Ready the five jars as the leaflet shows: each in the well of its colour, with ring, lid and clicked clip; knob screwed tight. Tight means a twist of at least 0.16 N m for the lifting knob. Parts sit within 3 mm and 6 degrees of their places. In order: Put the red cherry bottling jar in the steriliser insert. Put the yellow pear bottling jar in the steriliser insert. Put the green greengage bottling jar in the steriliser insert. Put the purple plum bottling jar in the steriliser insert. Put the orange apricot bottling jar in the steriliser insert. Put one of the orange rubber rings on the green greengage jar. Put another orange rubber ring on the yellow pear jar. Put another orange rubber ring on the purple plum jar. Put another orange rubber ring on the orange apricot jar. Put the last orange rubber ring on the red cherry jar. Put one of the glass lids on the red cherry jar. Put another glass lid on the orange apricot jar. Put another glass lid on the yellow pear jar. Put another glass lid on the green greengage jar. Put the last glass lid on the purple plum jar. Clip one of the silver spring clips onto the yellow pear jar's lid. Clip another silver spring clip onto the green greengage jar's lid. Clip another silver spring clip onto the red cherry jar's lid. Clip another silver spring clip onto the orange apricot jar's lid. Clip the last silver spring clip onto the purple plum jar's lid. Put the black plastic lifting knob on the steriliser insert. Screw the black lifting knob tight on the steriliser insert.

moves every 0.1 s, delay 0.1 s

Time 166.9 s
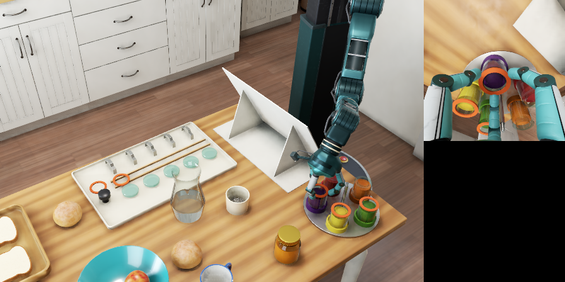C541 R585767506500600500570500571053t500466652i531518652m470517652e616726580

Rm506494498
Rt500506499i493496498m506494498
R500500500t500503499i497498499m503497499
R500499500t500499500i501500500m499500500
hold
R500498499t500498500i502501500m498501500
R499490499t500498500i502501500m498501500
R497480498t500496500i503502500m497502500
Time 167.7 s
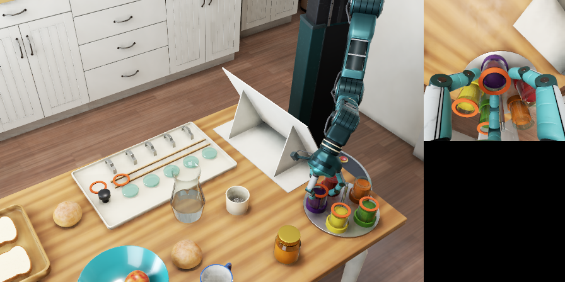C541 R585766506500600500570500571056t500464652i532518652m468518652e616726580

R485472495500502500500
R472470490501504500500t500497500i502501500
R462470493501505500500m498501501
R458471502500506500500i501501501
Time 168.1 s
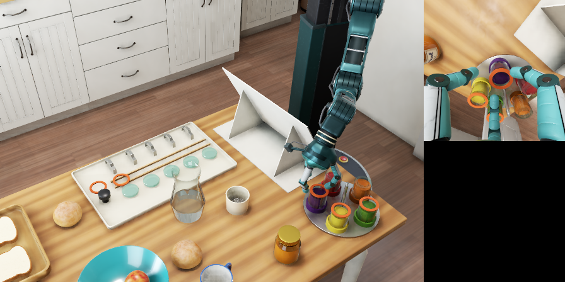C541 R579756503500600500572500569063t500460652i534520652m466520652e612718575

R460473515499508500500t500499501
R465474526499509500500
R469476534500509500500
R470477537501510500500
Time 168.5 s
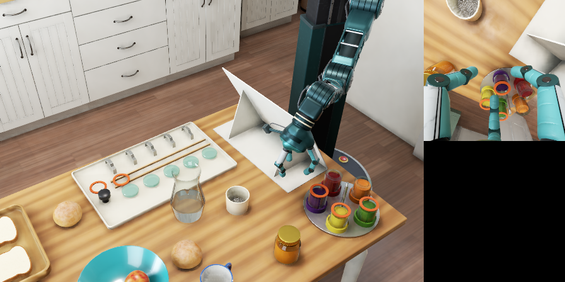C541 R562745508500600500579500561066t500459653i536521653m464521653e603710575

R471478538501510500500
R472478539501510500500
R473479540501510500500
R473478540500510500500
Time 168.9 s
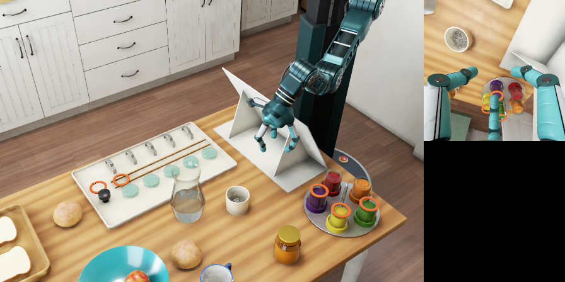C541 R548734526500600500588500547066t500459653i536521653m464521653e595712581

R473478540500510500500
R473478540501510500500
R473479539501511500500
R473479540501511500500
